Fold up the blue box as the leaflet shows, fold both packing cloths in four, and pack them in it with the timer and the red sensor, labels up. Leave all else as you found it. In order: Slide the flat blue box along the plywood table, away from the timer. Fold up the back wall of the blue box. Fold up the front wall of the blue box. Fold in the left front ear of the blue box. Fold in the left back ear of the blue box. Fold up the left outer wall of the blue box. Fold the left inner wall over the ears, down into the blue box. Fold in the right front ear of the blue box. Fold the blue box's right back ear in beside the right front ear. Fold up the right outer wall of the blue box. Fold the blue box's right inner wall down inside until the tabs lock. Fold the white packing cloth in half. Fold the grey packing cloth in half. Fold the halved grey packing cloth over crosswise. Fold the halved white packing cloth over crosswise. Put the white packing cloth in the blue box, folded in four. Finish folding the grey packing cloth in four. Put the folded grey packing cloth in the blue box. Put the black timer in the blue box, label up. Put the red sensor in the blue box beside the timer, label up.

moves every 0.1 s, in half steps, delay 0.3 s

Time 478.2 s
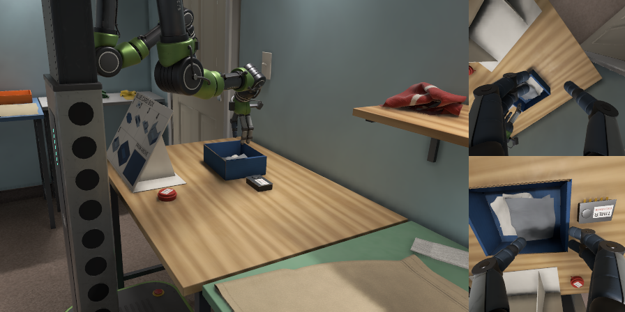C519 R506605594500600500542500409070t500456646i512543646m488543647e458540513 L452557657500600500535500594054t500536646i512465647m488465646e385539592

R534506434t500496500i500504500m500504500
R533510431t500495500i500506500m500506500
R532514433498498499500i500504500m500504500
R529518438t500495500i500505500m500505500
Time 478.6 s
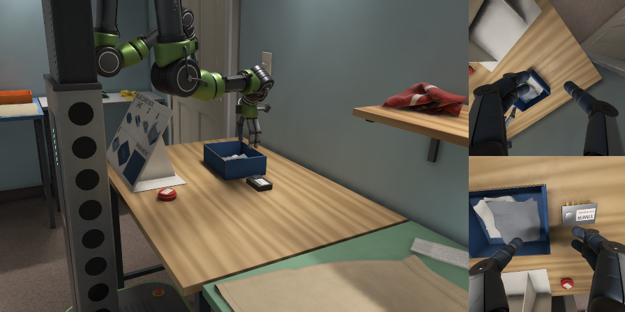C519 R511606584500600500542500409082t500450646i512549647m488549647e456540510 L452557657500600500535500594054t500536646i512465647m488465646e385539592

R527520446t500496500i500504500m500504500
R522522455t500494500i500506500m500506500
R518526464i500504500m500504500
R513532473t500494500i500505500m500505500
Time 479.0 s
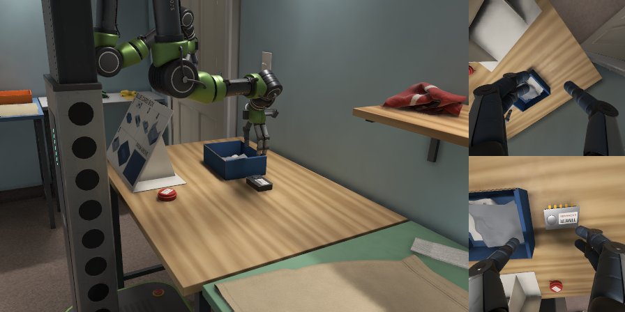C519 R516609575500600500543500409092t500445646i512554647m488554647e455540508 L452557657500600500535500594054t500536646i512465647m488465646e385539592

R510536478t500496500i500504500
R506528485
hold
hold
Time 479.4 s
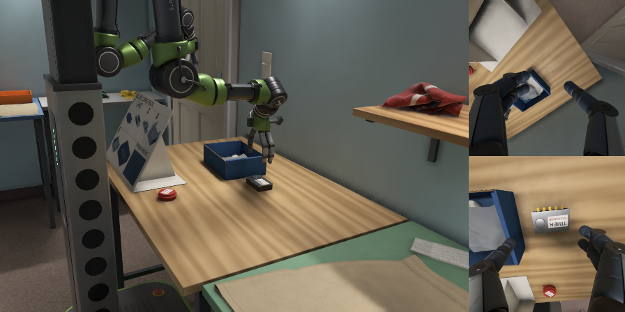C519 R519614569500600500543500410104t500439646i512560647m488559647e455540508 L452557657500600500535500594054t500536646i512465647m488465646e385539592

hold
hold
R503516495
R507534492
R508548490t500504500i500497500m500497500
